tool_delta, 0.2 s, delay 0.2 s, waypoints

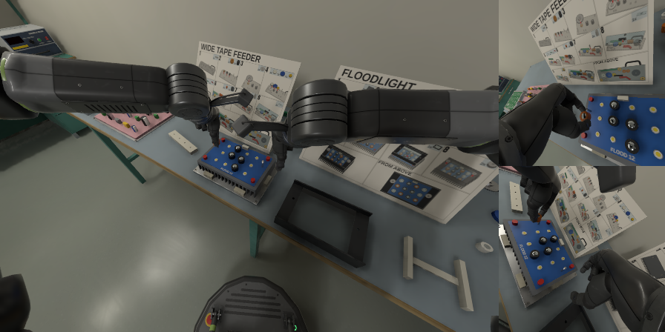R 70 324 295, 0 100 0, -4 0 100, 28, tips 15 17 125, 15 76 126, 6 43 74, -10 40 64, -22 40 58. L -105 336 387, 0 100 0, 11 0 -99, 9, tips 15 -30 124, 16 -61 126, 7 -46 63, -10 -43 56, -22 -42 50. Base. Head 4 42. Camera 451, -1 77 64, 100 1 0

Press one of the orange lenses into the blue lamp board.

R400478499500499516500t500499500i500500500m500501499r500500501l501500502 L515505534500500499491t501488497i502511496m500501501r500501501l501501501 B500500500
